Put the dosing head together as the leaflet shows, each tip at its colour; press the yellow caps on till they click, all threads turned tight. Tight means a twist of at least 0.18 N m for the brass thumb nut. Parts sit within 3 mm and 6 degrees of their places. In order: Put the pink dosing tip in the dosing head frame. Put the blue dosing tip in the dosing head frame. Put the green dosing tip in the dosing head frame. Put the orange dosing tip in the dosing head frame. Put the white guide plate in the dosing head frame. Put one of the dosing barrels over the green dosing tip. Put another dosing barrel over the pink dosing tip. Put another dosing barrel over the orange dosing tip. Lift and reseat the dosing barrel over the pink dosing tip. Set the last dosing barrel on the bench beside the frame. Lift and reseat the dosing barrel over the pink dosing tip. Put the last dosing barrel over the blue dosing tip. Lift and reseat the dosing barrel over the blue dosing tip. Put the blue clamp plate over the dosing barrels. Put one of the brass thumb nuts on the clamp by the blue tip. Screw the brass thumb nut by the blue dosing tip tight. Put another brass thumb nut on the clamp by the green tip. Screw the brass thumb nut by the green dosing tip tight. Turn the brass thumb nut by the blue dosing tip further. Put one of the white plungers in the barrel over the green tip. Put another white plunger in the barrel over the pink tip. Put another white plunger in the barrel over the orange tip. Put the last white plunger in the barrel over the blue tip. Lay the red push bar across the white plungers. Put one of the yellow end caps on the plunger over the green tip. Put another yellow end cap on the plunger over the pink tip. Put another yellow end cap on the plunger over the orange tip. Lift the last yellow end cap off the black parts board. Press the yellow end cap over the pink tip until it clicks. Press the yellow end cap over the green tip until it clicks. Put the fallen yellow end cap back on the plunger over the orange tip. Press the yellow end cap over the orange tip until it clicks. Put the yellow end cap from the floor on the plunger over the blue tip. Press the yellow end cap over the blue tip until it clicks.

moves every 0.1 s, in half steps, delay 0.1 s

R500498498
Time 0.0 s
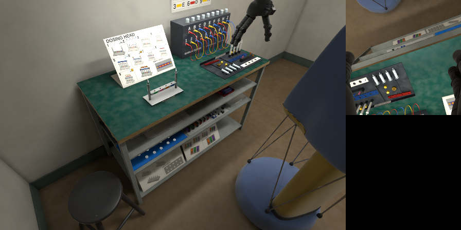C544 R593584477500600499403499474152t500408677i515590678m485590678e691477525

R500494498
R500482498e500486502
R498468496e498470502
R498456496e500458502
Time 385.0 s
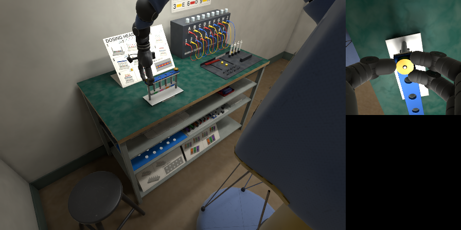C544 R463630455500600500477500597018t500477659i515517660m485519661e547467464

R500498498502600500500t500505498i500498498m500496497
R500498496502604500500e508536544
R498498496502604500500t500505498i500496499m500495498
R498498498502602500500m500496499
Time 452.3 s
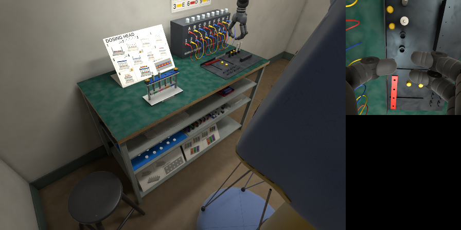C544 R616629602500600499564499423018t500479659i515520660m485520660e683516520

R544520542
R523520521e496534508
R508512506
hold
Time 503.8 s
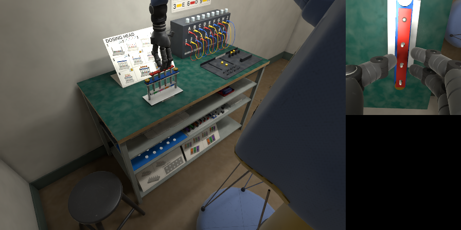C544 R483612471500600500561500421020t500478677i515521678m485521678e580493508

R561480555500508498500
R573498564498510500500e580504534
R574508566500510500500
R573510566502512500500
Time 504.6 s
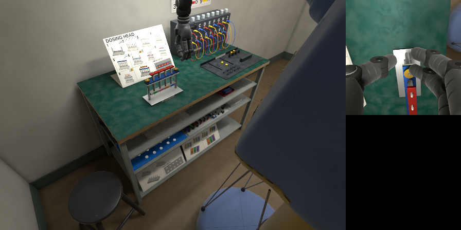C544 R514615501500600499547499411020t500478677i515521678m485521678e616496520

R573520564500514500500e577524518
R573522564500516498500
R573522566502516498500
R571522564502514500500
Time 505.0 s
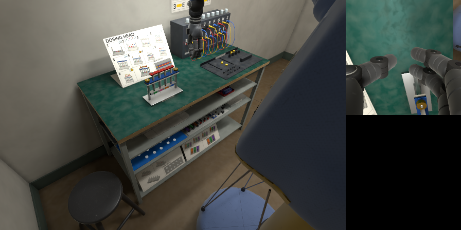C544 R530620516500600499536499407020t500478677i515521678m485521678e633501524

R571522564502514500500e572528508
R573524564500516498500e566526506
R571524564500516498500e564526503
R571526564502514500500e562528501
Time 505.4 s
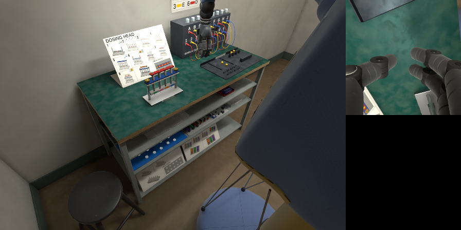C544 R547626531500600499525499403020t500478677i515521678m485521678e649507525

R571526564502514500500e562526499
R571526562502514498500
R571526564502514498500
R571528564502514500500
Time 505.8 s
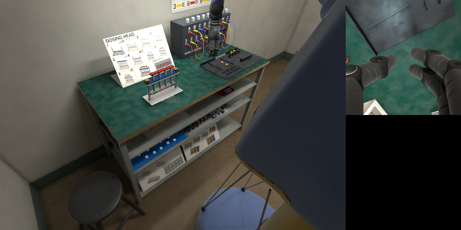C544 R562633546501600499514499401020t500478677i515521678m485521678e663513525

R571530564502512500500e548528497
R569530562502512500500e538524496
R567532562502510500500e536526496
R563534558502510500500
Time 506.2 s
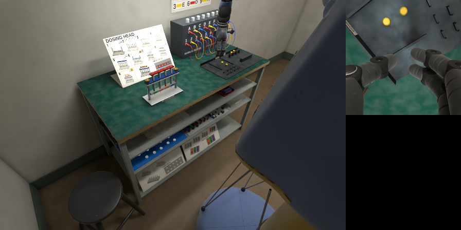C544 R578641561500600499505499400020t500478677i515521678m485521678e674518523

R550532545502508500500
R531532524
R513522511502502498500
R502506502
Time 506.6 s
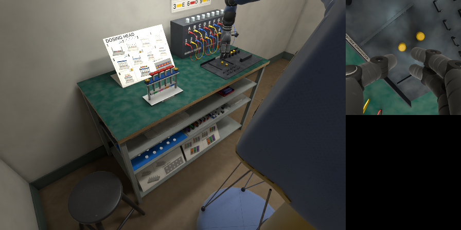C544 R586648568500600500501500400020t500478677i515521678m485521678e677523523

hold
R500498496
hold
R500506498
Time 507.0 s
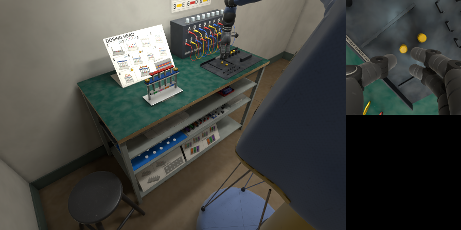C544 R586648568501600500501500400020t500478677i515521678m485521678e677523523

R500522496
R498534496e498532506
R500534498e500538506
R502528498
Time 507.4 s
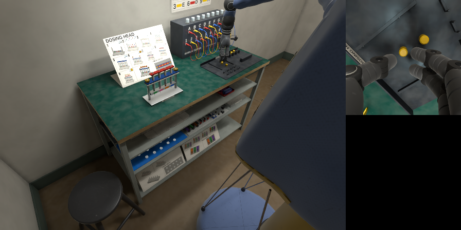C544 R586655568501600500501500400020t500478677i515521678m485521678e676528524

R500516496
R498506496
hold
hold
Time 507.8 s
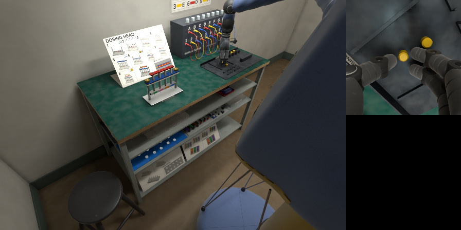C544 R586658568501600500501500400020t500478677i515521678m485521678e676529525

hold
hold
hold
R500494498
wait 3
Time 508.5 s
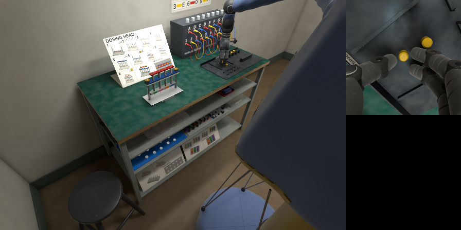C544 R586658568501600500501500400020t500478677i515520678m485521678e676529525

Rt500502501i500497500
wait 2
R500496498t500503500i500497499
Rt500504499i500497499
Ri500497499
Rt500504499i500497499
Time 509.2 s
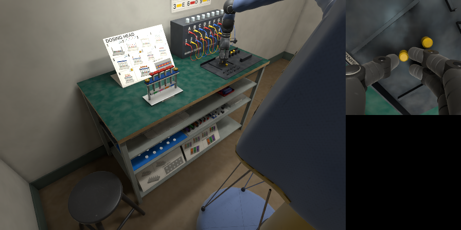C544 R586658568501600500501500400013t500482677i515516677m485521678e676529525

Ri500497500
Rt500503500
Ri500498500
Rt500503500
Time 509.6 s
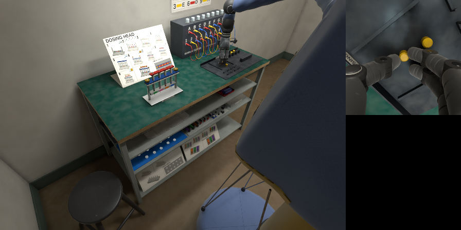C544 R586658568501600500501500400012t500484677i515516678m485521678e676529525

hold
Rt500504499
R500490498t500505498
R498478496
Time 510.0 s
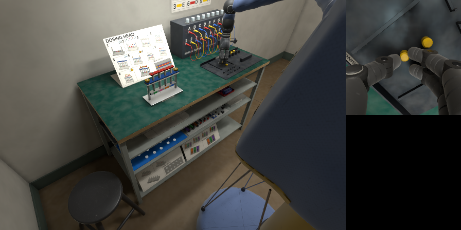C544 R586657568501600500501500400010t500485677i515517678m485521678e676529525

R487464485500498500500
R473456473500496500500
R452450455500494500500
R437450440500492500500e464476506
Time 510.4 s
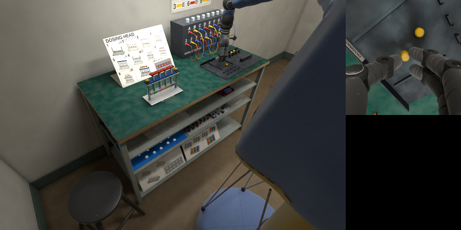C544 R580649563500600500504500400010t500487677i515517678m485521678e675526525

R429452436500490500500e454472507
R429452434498490498500e450472507
R432456432498490498500
R429458434498490498500
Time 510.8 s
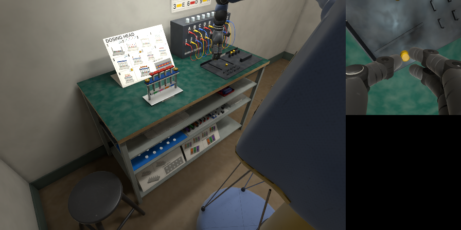C544 R564639549501600500511500401010t500487677i515517678m485521678e664519526

R427456434498488500500
R430460432498488500500e440472503
R430460432498488500500
R428458432498486498500
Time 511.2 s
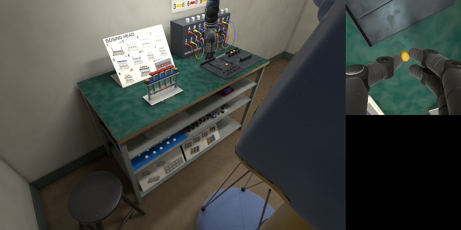C544 R548630534502600500521499402010t500487677i515517678m485521678e650513527

R428462432498486498500e424458494
R428464432500488500500e425446488
R426460430500486500500e423454486
R428462430498486500500e425472488
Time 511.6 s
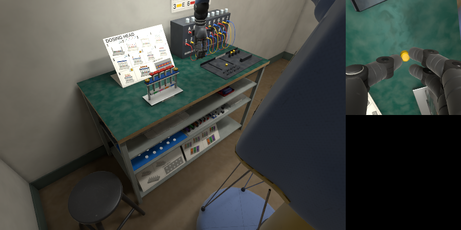C544 R532623519503600500531499405010t500487677i515517678m485521678e632502524

R428464432498486500500e427478488
R427466434498486500500e425480486
R426468432498488500500e421476480
R428468430498488500500e418454465
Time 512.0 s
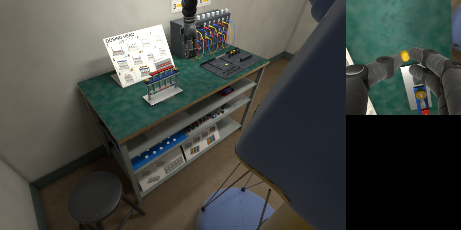C544 R515615505504600499540498409010t500487677i515517678m485521678e615496520

R428468428498486500500e418452461
R426468430498486500500e422472468
R426472430498488500500e422486470
R426474432500488500500e422492470
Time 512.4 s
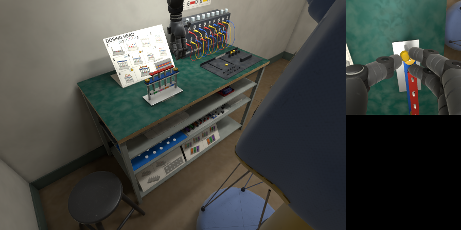C544 R499609489505600498549496413010t500487677i515517678m485521678e596487511

R424476430500488500500e420492466
R424480428498490500500e420492462
R426486428498490500500
R426490428500490500500
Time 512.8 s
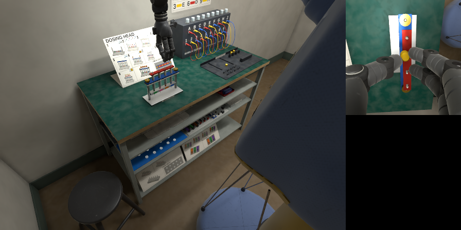C544 R482605474506600498557495418010t500487677i515517678m485521678e578484502

R428504432500492500500
R439518443498494502500e434518468
R462526462498494502500
R485528483
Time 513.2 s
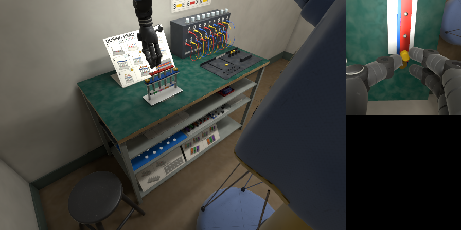C544 R469609462506600498561495421010t500487677i515517678m485521678e563487495

R496520494
hold
hold
R500496496
